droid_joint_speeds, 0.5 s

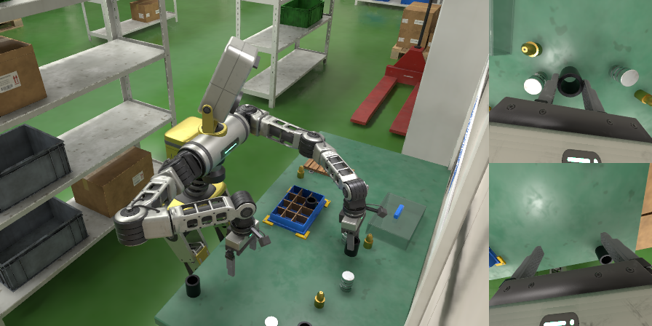R joints 125 74 -116 125 -79 91 -130, 341 -301 142, 0 0 -100, -3 -100 0, 110. L joints 88 -3 -84 41 79 -87 -135, 594 -4 85, 14 0 -99, 0 -100 0, 44. Torso joints 389. Base. Camera 758 -1018 1059, -41 71 -57, 86 51 1

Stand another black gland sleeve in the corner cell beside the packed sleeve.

[0.00, 0.00, 0.00, 0.00, 0.00, 0.00, 0.00, 0.00, 0.08, 0.70, 0.04, 1.22, 0.09, -0.28, 1.06, 0.69, 0.001, 0.000, 0.000, 0.000]
